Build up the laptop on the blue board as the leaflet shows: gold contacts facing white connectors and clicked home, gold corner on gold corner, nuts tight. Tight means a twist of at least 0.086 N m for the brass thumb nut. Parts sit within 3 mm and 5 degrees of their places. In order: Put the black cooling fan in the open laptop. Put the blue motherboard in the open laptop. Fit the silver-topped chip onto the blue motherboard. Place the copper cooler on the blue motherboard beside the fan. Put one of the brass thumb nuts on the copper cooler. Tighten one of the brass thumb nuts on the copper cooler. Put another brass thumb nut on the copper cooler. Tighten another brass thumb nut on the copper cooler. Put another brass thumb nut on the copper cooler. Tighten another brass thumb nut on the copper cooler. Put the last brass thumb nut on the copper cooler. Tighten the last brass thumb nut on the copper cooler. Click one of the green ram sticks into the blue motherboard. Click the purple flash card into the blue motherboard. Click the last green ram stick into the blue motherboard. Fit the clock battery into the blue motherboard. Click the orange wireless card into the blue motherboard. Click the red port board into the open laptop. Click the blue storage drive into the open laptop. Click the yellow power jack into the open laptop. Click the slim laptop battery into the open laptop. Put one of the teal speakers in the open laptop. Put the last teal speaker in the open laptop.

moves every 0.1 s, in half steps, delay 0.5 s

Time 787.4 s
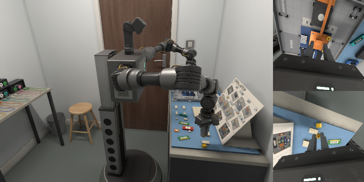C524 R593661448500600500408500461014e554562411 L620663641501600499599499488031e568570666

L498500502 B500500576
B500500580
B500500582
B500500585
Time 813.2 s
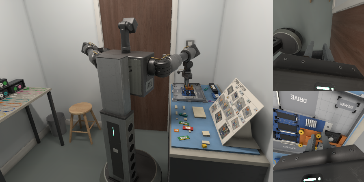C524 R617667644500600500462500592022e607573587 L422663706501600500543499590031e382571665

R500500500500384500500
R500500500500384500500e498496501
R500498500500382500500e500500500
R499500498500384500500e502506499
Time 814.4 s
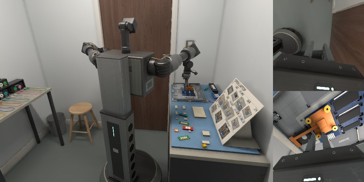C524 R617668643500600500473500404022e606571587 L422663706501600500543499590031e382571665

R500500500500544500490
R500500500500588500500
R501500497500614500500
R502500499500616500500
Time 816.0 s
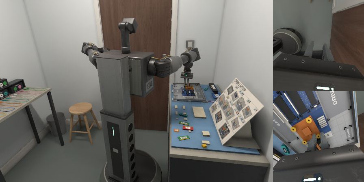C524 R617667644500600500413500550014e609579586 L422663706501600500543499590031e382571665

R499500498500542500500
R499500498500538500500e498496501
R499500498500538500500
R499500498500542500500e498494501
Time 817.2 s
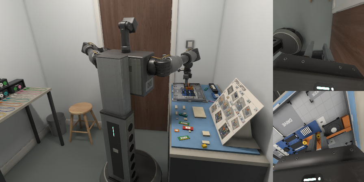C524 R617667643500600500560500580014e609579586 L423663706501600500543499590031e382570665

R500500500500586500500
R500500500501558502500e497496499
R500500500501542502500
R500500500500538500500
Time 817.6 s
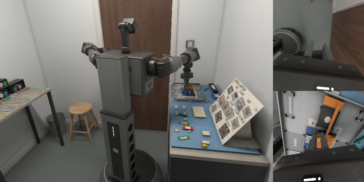C524 R617667643500600500599500513014e608579586 L422663706501600500543499590031e382571665

R500500500500538500500
R500500500500542500500e500500500
R500500500500568500500
R500500500500588500500e504506500
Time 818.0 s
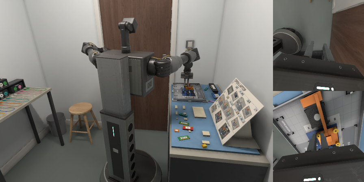C524 R617667643500600500594500467014e608579586 L422663706501600500543499590031e382571665

R502500499500566500500
R502500499500530500500
hold
hold
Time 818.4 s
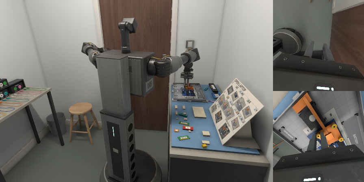C524 R617667643500600500578500437014e608580586 L422663706501600500543499590031e382571665

hold
hold
R500500500500456500510
R500500500500412500508
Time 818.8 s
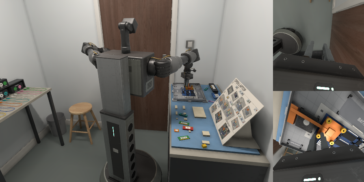C524 R617667643500600500556500417014e608581586 L422663706501600500543499590031e382571665

R500500500500386500500
R500500500500382500500e498470501
R500498500500384500500
R499498498500384500500
R500500500500386500500e498488501
R500500500500384500500e500498500
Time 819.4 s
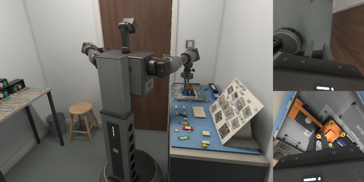C524 R617668643500600500582500443022e608579586 L422663706501600500543499590031e382571665

R500500500500384500500e502502499
R500500500500382500500
R502500499500384500500e500498500
R500500500500384500500e500500500
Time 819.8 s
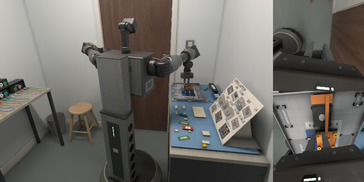C524 R617667643500600499598500520022e607574587 L422663706501600500543499590031e382571665

R500500500500384500500e504500495
R500498500500384500500e504496495
R500500500500384500500e502502499
R500500500500386500500e502504499
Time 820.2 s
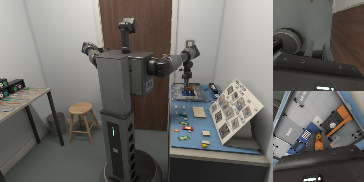C524 R617668643500600500563500578022e607574587 L423663706501600500543499590031e382571665

R500502500500384500500e500500500
R502500499500384500500e504496495
R500498500500384500500e500498500
R500498500500384500500e500500500
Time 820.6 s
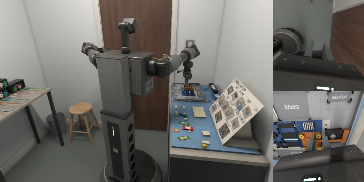C524 R617667643500600500478500598022e607574587 L422663706501600500543499590031e382571665

R498500501500384500500e500500500
R500500500500384500500e500498500
R499500498500384500500e500502500
R500500500500384500500e500498500
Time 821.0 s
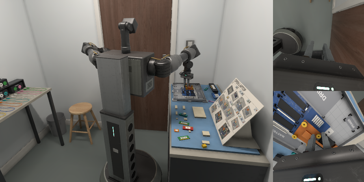C524 R617667643500600500415500553022e607574587 L422663706501600500543499590031e382571665

R500500500500384500500e502502499
R500500500500384500500e502502499
R499500498500384500500
R502500499500392500500
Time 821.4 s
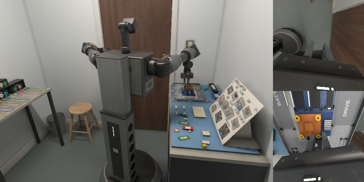C524 R617667643500600500401500486022e607574587 L422663706501600500543499590031e382571665

R500498500500426500500
hold
hold
hold
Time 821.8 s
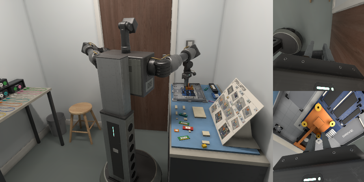C524 R617668643500600500448500414022e607573587 L422663706501600500543499590031e382571665

R500500500500544500490
R500500500500588500500
R500500500500616500500
R502500499500616500495
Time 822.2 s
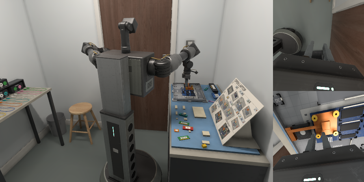C524 R617667643500600500489500401022e607571587 L422663706501600500543499590031e382571665

R502500499500618500500
R502500499500616500500
R501500497500616500500
R501500497500616500500e505510497
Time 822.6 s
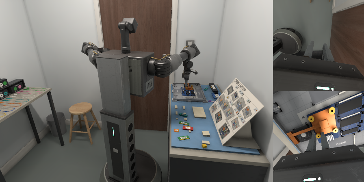C524 R617667644500600500453500412015e607574587 L422663706501600500543499590031e382571665

R501500497500616500500e502500499
R501500497500618500500e500496500
R499500498500616500500e500498500
R499500498500618500500e500500500
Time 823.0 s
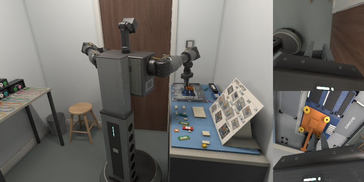C524 R617667644500600500404500473015e608579586 L422663706501600500543499590031e382571665

R499500498500618500500e498498501
R499500498500616500500
R499500498500616500500e498500501
R499500498500616500500e503498501
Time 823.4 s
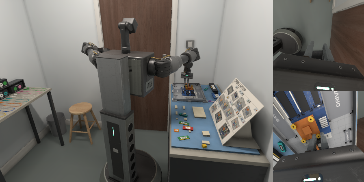C524 R617667644500600500413500550015e609579586 L422663706501600500543499590031e382571665

R499500498500618500500e503496501
R499500498500616500500e503500501
R499500498501616502500e499498498
R500500500501616502500
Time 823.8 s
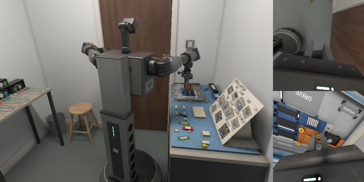C524 R617667644501600500466500594015e609579586 L422663706501600500543499590031e382571665

R500500500500618500500e501502502
R500500500500616500500e496498502
R500500500500616500500e496494502
R500500500500616500500e498500501
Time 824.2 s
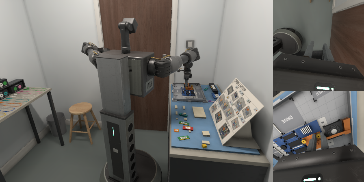C524 R617668643501600500552500585015e608579586 L422663706501600500543499590031e382571665

R500500500500500500500e498498501
hold
hold
hold
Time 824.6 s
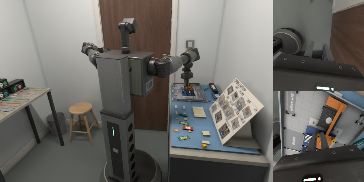C524 R617668643500600500598500522015e608579586 L422663706501600500543499590031e382571665

hold
R500500500500508500500
R500500500500546500500
R500500500500588500500e504504500
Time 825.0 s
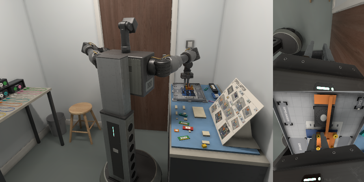C524 R617668643500600500599500512015e608579586 L422663706501600500543499590031e382570665

R500500500500616500500e503500501
R500500500500612500500e503498501
R499500498500576500500
hold
R499500498500508500500
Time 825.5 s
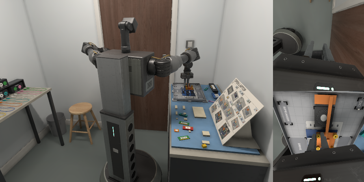C524 R617668644500600500600500493015e608580586 L422663706501600500543499590031e382570665

hold
hold
R500500500500500500517 L509498491500492500514
L521498480500484500500
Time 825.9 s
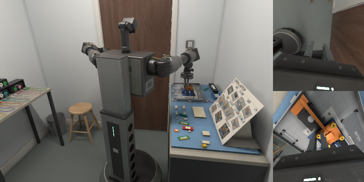C524 R617668643500600500577500436014e608580586 L422663706501600500543499590031e382571665

L536500466500472500500
L549500455500462500500
R502496499 L563500439500450500500
R499492498500498500500 L574498430500440500500
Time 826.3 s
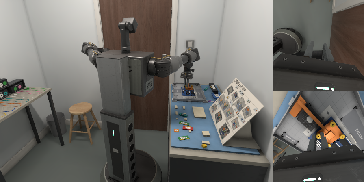C524 R617668643500600500576500435014e609580586 L422663706501600500543499590031e382571665

R497482495500494500500 L581500422500434500500
R493476490500488500500 L584500419500432500500e552494523
R483474475500476500500e522462473 L586500418500430500500
R470480459500460500500e528454463 L586498418497430499500
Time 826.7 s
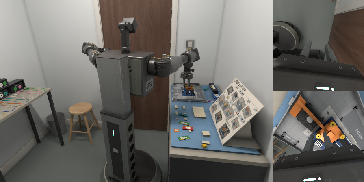C524 R617668644500600500576500435031e608580586 L429663700501600500527499596045e383571666

R457484439500442500500 L586498418497430499500
R446488426500430500500 L584500419499430498500
R440486418501420502500 L586500418500428500500
R437486417499416503500 L586500418500430500500e616486517
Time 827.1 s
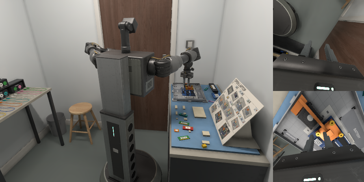C524 R616664642500600500580500440031e611576583 L446663683500600502479499598045e393570670

R436486416498416501500 L585498420500432500500e624474509
R439488417498418501500 L581498425499434498500e619478500
R446490425500426500500 L569500433497442499500
R451490435498436501500 L558500443497450499500
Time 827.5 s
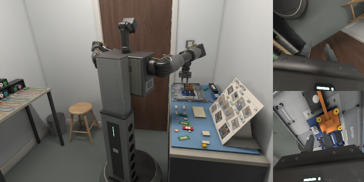C524 R607661630501600500597499477031e618569572 L463663667500600501436499577045e411571675

R461492450498450501500e505484484 L543502457500462500500
R473494465498464501500 L532500470500472500500
R485496479500478500500 L519500481500484500500
R492498488500488500500 L511498490499492498500
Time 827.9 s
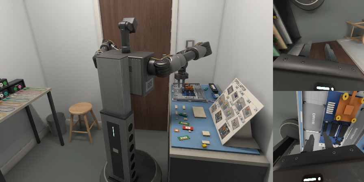C524 R595658613500600500594500533031e623564564 L480663651500600501409499541045e434567676

L504500495499496498500
R497500499 L502500499500498500500
hold
hold
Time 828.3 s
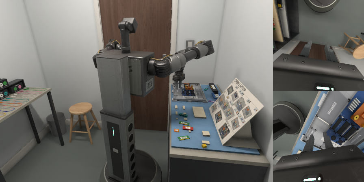C524 R588657604500600500579500561031e623562562 L488663643499600501402499517045e445567675

hold
B500500499
B500500495
B500500489
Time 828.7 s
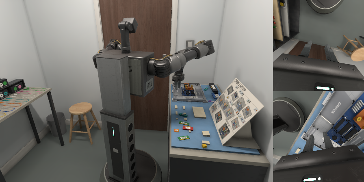C524 R587657603500600500577500564031e623562561 L489663642500600500401500515045e446567675

B500500483
B500500477
R501500497 B500500472
B500500466
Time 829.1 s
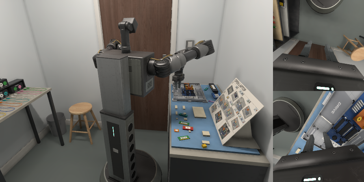C524 R588657603500600500577500564031e623562561 L489663642499600501401499515045e446567675

B500500461
B500500456
R502500499 L502500499 B500500451
B500500446
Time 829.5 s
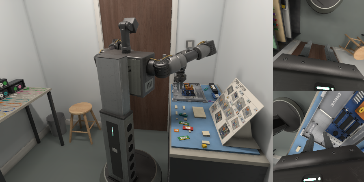C524 R592657596500600500581500559031e625562552 L496663641500600501402499521045e455567676

R500500497 B500500441
B500500437
B500500433
B500500429
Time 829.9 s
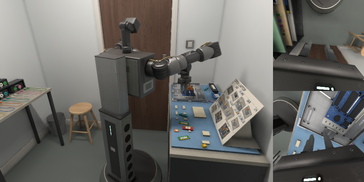C524 R598657581500600500588500548031e626562534 L509663638500600501406499533045e472567678

B500500426
B500500423
L501500498 B500500419
B500500416
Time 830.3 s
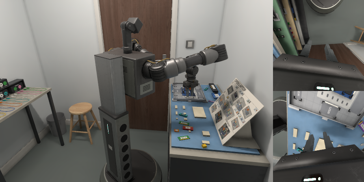C524 R604657562500600500594500534031e624562514 L524663632500600501412499547045e491568677

B500500415
B500500413
B500500412
B500500410
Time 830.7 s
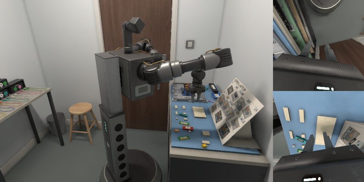C524 R606657530500600500599500510031e613562475 L546663617500600501426499567045e528568668

B500500408
R498500498 B500500408
B500500408
B500500409
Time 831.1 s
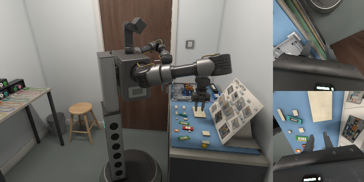C524 R601657498500600500599500486031e594562443 L564663597500600501445499583045e559568651

B500500409
B500500411
B500500413
B500500414
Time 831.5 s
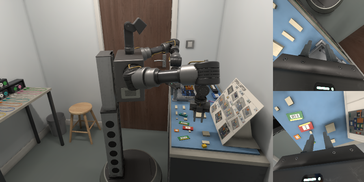C524 R587657467500600500592500461031e566562416 L577663572500600501468499595045e586568626

B500500416
B500500418
R500498500 B500500421
B500500424
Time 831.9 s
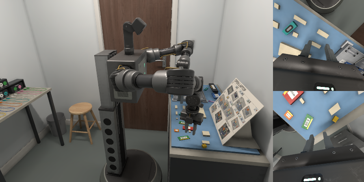C524 R565657441500600500579500439031e532562397 L583663545500600501493499600045e605568595

B500500429
R501500502 B500500432
B500500436
R501500502 B500500440
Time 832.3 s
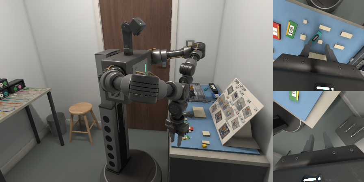C524 R544657424500600500564500424031e507562389 L582663523500600501514499599045e613568571

B500500446
L500498503 B500500450
B500500455
B500500460
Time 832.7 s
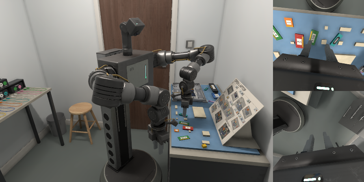C524 R517657412500600500546500411031e469562386 L577663499501600500536499593045e618568535

B500500465
R502500501 B500500471
L502500501 B500500477
B500500482
